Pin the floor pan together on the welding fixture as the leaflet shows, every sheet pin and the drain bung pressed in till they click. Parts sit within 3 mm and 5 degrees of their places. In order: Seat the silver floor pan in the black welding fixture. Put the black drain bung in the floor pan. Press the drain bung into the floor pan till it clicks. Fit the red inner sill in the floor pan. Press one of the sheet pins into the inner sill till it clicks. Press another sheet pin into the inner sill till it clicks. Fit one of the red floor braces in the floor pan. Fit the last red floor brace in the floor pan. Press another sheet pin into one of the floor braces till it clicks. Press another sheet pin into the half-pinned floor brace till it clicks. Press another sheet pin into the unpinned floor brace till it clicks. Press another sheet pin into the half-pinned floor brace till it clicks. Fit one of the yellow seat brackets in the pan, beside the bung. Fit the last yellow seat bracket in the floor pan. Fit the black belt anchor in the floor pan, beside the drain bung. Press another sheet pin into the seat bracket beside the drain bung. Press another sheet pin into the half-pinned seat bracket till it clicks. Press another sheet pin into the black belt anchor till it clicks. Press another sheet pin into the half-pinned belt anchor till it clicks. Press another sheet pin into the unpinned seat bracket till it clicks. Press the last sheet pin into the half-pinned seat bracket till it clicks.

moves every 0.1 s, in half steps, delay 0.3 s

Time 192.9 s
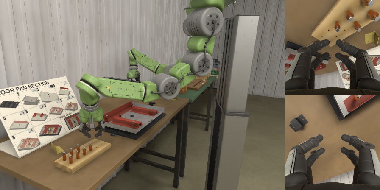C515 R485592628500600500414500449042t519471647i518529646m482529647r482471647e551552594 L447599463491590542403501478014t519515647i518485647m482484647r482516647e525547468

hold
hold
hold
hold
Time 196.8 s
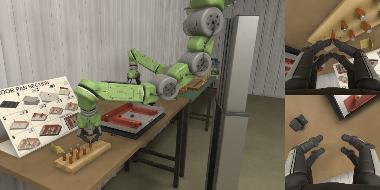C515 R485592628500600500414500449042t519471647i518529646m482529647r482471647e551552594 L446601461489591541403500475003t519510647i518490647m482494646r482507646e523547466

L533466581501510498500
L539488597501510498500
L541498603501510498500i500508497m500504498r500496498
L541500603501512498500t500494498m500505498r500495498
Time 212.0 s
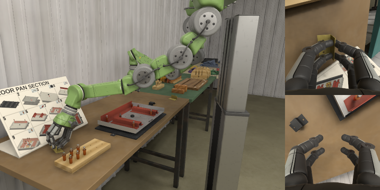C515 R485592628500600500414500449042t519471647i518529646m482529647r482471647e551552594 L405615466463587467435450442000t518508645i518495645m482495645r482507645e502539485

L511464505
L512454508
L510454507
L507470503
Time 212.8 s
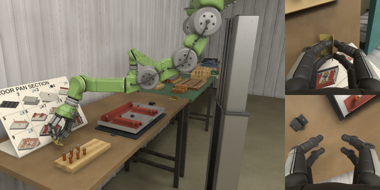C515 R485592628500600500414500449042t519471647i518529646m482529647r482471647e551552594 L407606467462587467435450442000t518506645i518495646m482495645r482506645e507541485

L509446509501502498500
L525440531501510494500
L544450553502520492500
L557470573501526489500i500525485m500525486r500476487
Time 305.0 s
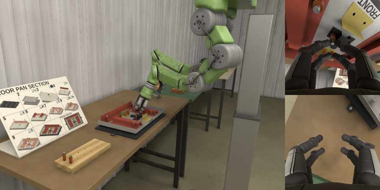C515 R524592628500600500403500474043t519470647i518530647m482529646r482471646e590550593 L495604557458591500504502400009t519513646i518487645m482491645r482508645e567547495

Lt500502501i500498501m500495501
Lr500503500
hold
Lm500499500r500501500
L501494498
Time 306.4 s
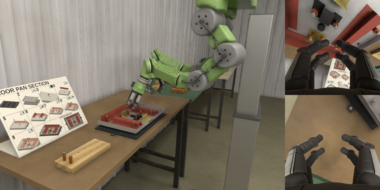C515 R525592628500600500403500474043t519470647i518530647m482529646r482471646e590551593 L482594544459591500504502400015t519515647i518485646m482484646r482516646e567545494

L437500418497500501500
L436500415
L438500414
L440498411
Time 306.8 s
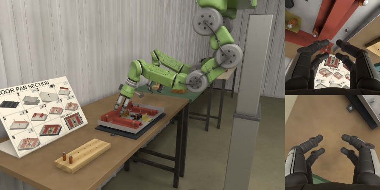C515 R524592628500600500403500474043t519470647i518530647m482529646r482471646e590551593 L467594526458591501502502400015t519515647i518485646m482484646r482516646e564546494

L442498411499502502500
L445498410
L447500409
L450500408497500501500
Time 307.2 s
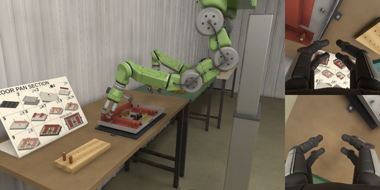C515 R524592628500600500403500474043t519470647i518530647m482529646r482471646e590551593 L454594507459591501502502400015t519515647i518485646m482484646r482516646e557546494

L450498408
L451498407
L453498406
L456498405497502501500
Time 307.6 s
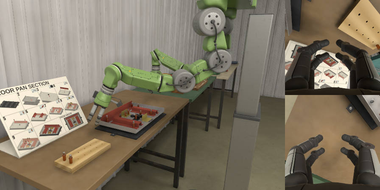C515 R524592628500600500403500474043t519470647i518530647m482529646r482471646e590551593 L442594488458591501501501400015t519515647i518485646m482484646r482516646e547545491

L459498404
L460498405
L461498403
L463500404499500502500
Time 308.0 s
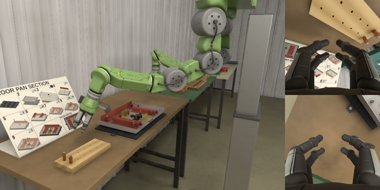C515 R524592627500600500403500474043t519470647i518530647m482529646r482471646e590551593 L432594467458591501500501400015t519515647i518485646m482484646r482516646e535543485

L467506410
L477524436
L489538466
L499530488
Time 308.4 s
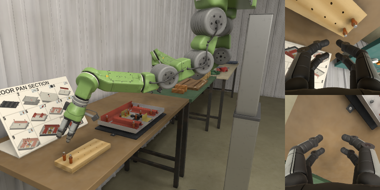C515 R524592627500600500403500474043t519470647i518530647m482529646r482471646e590551593 L424595445458591501499501400015t519515647i518485646m482484646r482516646e523537475

hold
hold
hold
hold
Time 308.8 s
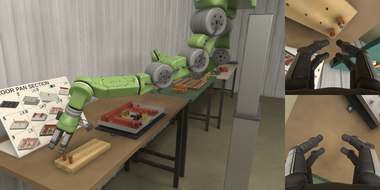C515 R524592627500600500403500474043t519470647i518530647m482529646r482471646e590551593 L421601438458591501500500400015t519515647i518485646m482484646r482516646e518535469

L502500501500502500500
L502504501
L504512500
L504516500
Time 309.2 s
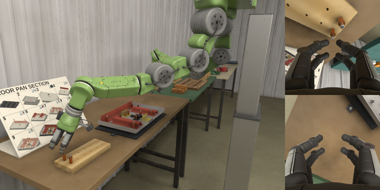C515 R524592627500600500403500474043t519470647i518530647m482529646r482471646e590551593 L421601438458591500500500400015t519515647i518485646m482484646r482516646e518535469

L504516502
L504514502t500498500i500501500m500502500r500499500
L502508501t500495498i500506498m500507498r500494498
Lt500499500i500501500m500501500r500499500
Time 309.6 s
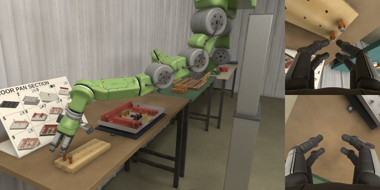C515 R524592627500600500403500474043t519470647i518530647m482529646r482471646e590551593 L421604438458591501499500400015t519515647i518485646m482484646r482516646e518536469

hold
Lt500499501i500500501m500500501r500500501
Lt500496501i500503501m500504501r500497501
Lt500495500i500504500
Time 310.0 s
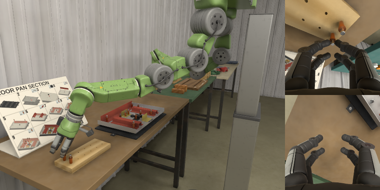C515 R524592627500600500403500474043t519470647i518530647m482529646r482471646e590551593 L421606438458591501499500400009t519513646i518487646m482488646r482513646e517536469

L502500501t499500500i500500499m500505500r500495500
Li500500499m500506500r500495500
L504500502m500505500r500495500
Lt500498499m500502499
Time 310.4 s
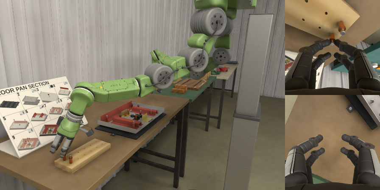C515 R524592627500600500403500474043t519470647i518530647m482529646r482471646e590551593 L421606438458591501499500400007t519511647i518487647m482490647r482511647e518536469

Lt500495498i500504498m500505497r500496497
Lr500496497
Li500505499
hold
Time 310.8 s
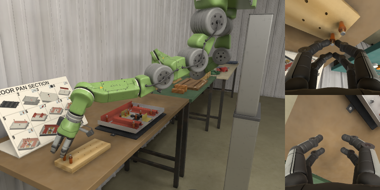C515 R524592627500600500403500474043t519470647i518530647m482529646r482471646e590551593 L421606438458591501499500400008t518512647i518487646m482493647r482507647e517536469

hold
L502488501
L503478499
L503472499
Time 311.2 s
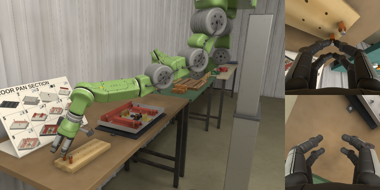C515 R524592627500600500403500474043t519470647i518530647m482529646r482471646e590551593 L421606438458591501499500400005t518510646i518489646m482494646r482507646e517536469

L502466501
L504452502
L505438509
L513442539
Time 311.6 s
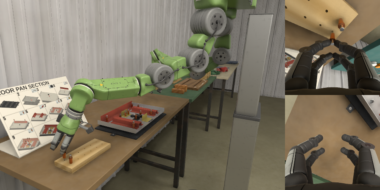C515 R524592627500600500403500474043t519470647i518530647m482529646r482471646e590551593 L421601438458591501499500400005t518510646i518489646m482494646r482507646e518535469

L524456573
L535474596
L544488600501498498500e550530550
L556496599t501497499i500505498m500505498r500495498
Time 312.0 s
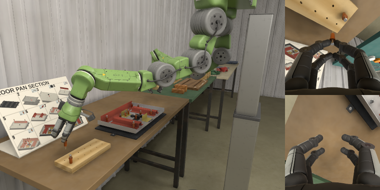C515 R524592627500600500403500474043t519470647i518530647m482529646r482471646e590551593 L423590446457590500499500400005t518510646i518489646m482494646r482507646e523536474

L559498596t501496499i500506498m500506498r500494498
L553498600500500500500
L542498603
L534498606
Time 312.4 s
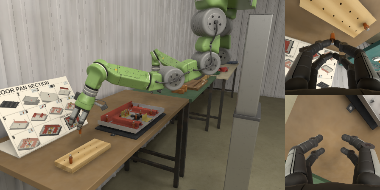C515 R524592628500600500403500474043t519470647i518530647m482529646r482471646e590551593 L432589465458591500500500400005t518510646i518489646m482495646r482507646e532541482

L531498609501500498500
L530498611
L531498609503498499500
L532498607
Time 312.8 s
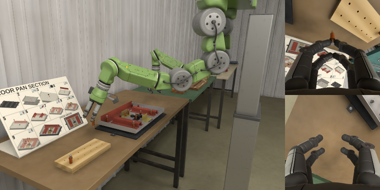C515 R524592627500600500403500474043t519470647i518530647m482529646r482471646e590551593 L441588487458591499501499400004t519509646i518489646m482495646r482507646e543544490

L533498606
L541496601500500500500t500497499i500504498m500504498r500495498
L553498595
L570496583
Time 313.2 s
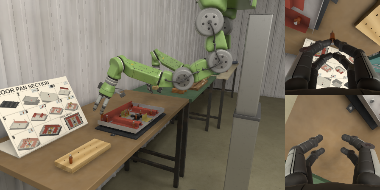C515 R524592628500600500403500474043t519470647i518530647m482529646r482471646e590551593 L447588511458591499502500400004t519509646i518489646m482495646r482507646e548544496

L584496566
L599498544503498499500
L607498525
L611498516i500506498m500506498
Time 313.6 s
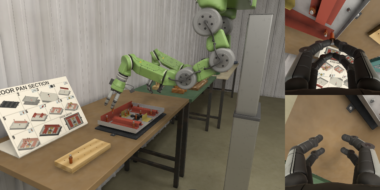C515 R524592628500600500403500474043t519470647i518530647m482529646r482471646e590551593 L459587531458591498502499400004t519509647i518489646m482495646r482507646e553544499

L610500514t499496499r500494498
L609502513
Re499498502 L602508512m500506497e540506452
L580530508i501507497r500493497
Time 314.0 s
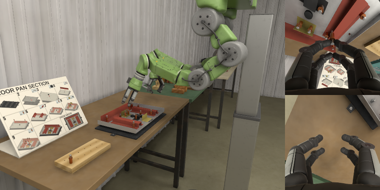C515 R525592628500600500403500474043t519470647i518530647m482529646r482471646e590551593 L485587537457590499503500400004t519510647i518489646m482495646r482507646e571543491

L553552505
L526556501500498500500i501506498m500506498r500494498
L511552501i501505498m500505498r500495498
L504530500
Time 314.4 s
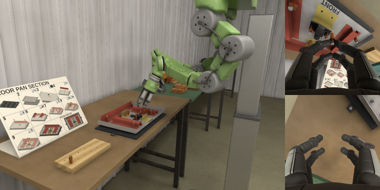C515 R524592628500600500403500474043t519470647i518530647m482529646r482471646e590550593 L501591540457590499503500400004t518509647i518489646m482495646r482507646e577544483

hold
hold
hold
L504502500498502499500
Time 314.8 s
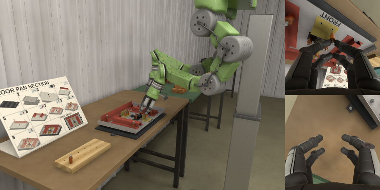C515 R524592628500600500403500474043t519470647i518530647m482529646r482471646e590550593 L503600540457590498504500400004t518509647i518489646m482495646r482507646e578546481

L504504502495502497500
L501504503
L500504500
L499504497
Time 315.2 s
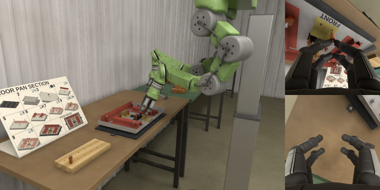C515 R525592628500600500403500474043t519470647i518530647m482529646r482471646e590550593 L504600540458591497503499400004t518509647i518489646m482495646r482507646e578546481

L499504497
L501506498
L501508498
L501506498
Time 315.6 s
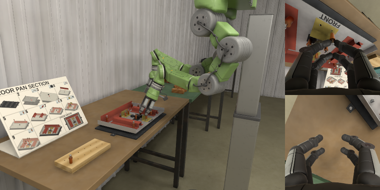C515 R524592628500600500403500474043t519470647i518530647m482529646r482471646e590550593 L503601540458591496503497400004t518509647i518489646m482495646r482507646e577546482

hold
hold
hold
L503504499t501494497i500508497m500509496r500491496
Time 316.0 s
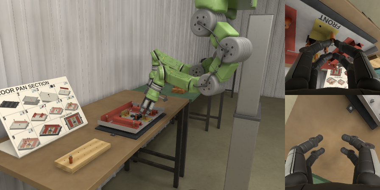C515 R524592628500600500403500474043t519470647i518530647m482529646r482471646e590550593 L503603540458591496503498400004t518509647i518489646m482495646r482507646e577547482

L503508497t501493497i500510497m500510496r500490496
L503512497i500510496m500511495
L502514496t500493497r500490495
L503518495t500492496i500512495m500512494r500487494
L503520495t500490496i500514494m500515493r500485493
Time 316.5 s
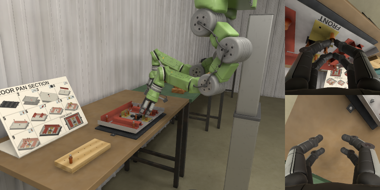C515 R524592628500600500403500474043t519470647i518530647m482529646r482471646e590550593 L503604540458591497503498400003t519509647i518490646m482495646r482507646e577547482

L503520495t500489495i500516493m500517491r500483491
Lt500486494i500517493m500519490r500481490
Lt500485493i500519491m500521488r500479489
Lt500484492i500520490m500522487r500478488
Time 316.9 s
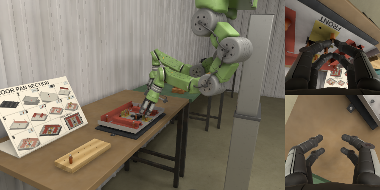C515 R525592628500600500403500474043t519470647i518530647m482529646r482471646e590550593 L503605540458591497503498400002t518509646i518490645m482495646r482506646e577547482

L503516495i500520491
L504510495
L503502497
L503496497
L503492497
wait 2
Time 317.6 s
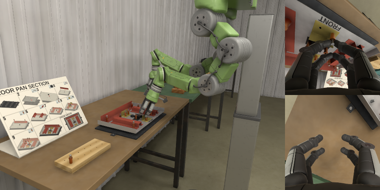C515 R524592628500600500403500474043t519470647i518530647m482529646r482471646e590550593 L503604540459591497503498400001t518508646i518490645m482496646r482506646e577547482

L503496499t500489495i500517493m500517492r500483492
L503498499t500496499i500506498m500506498r500494498
Lt500501500i500499500m500499500r500501500
Li500498500r500501500
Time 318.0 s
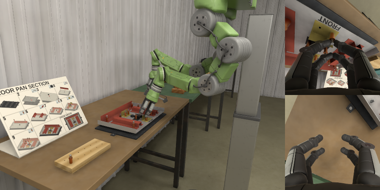C515 R524592628500600500403500474043t519470647i518530647m482529646r482471646e590550593 L503604540458591497503498400002t518508646i518490646m482496646r482506646e577547482

Lt500502499i500498499m500499499r500502499
Lt500502499i500498499m500498499r500502499
Lt500504500i500496500m500497500r500503500
Lt500503500i500497500m500497500
L501496498m500494500r500504500
L493478497i500500501
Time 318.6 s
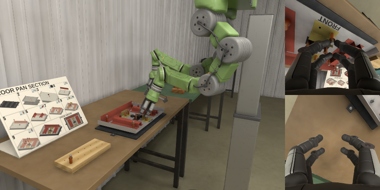C515 R524592628500600500403500474043t519470647i518530647m482529646r482471646e590550593 L503604540458591496503498400007t518511646i518487645m482493646r482509646e577547482

L477462492t500502500m500494500r500504500
L446468484m500496501
L417484475
L404496469
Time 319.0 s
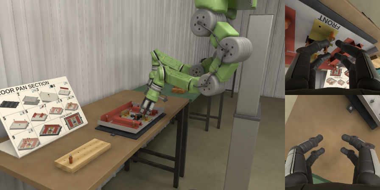C515 R524592628500600500403500474043t519470647i518530647m482529646r482471646e590550593 L502601539458591496503498400013t518514646i518484646m482488646r482513646e577546483

L400498464
L402498459
L406498454501502503500
L409498449
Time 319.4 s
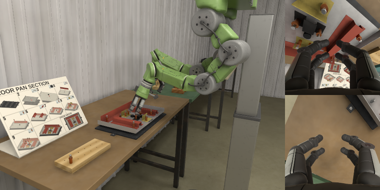C515 R524592628500600500403500474043t519470647i518530647m482529646r482471646e590550593 L484598534459591497503498400015t518515646i518485647m482484647r482515646e570548491

L412498444
L416498439
L418498434
L424498427502502501500
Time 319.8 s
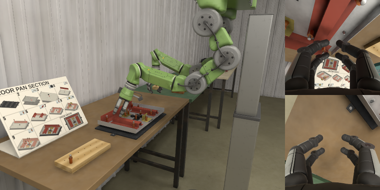C515 R524592628500600500403500474043t519470647i518530647m482529646r482471646e590550593 L466598525459591498502498400015t518516646i518485647m482484647r482515646e562548495

L431498422
L438498416
L445498410
L453498406499500502500
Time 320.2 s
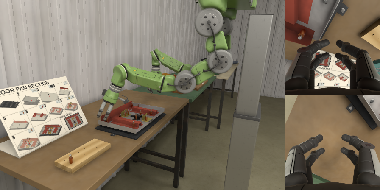C515 R524592628500600500403500474043t519470647i518530647m482529646r482471646e590550593 L448598511459591498501499400015t518516646i518485647m482484647r482515646e549547496

L460498405
L467498401499502502500
L474498400
L482498397
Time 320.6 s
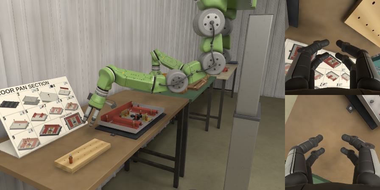C515 R524592628500600500403500474043t519470647i518530647m482529646r482471646e590550593 L435598492459591499501500400015t518516646i518485647m482484647r482515646e539546492

L487498395
L493498396
L498496395499500502500
L502496395
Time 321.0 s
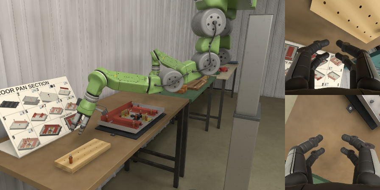C515 R524592627500600500403500474043t519470647i518530647m482529646r482471646e590550593 L429598467458591500500500400015t518516646i518485647m482484647r482515646e530543482

L507500400500500500500
L507510424
L505516447
L505512476499500502500
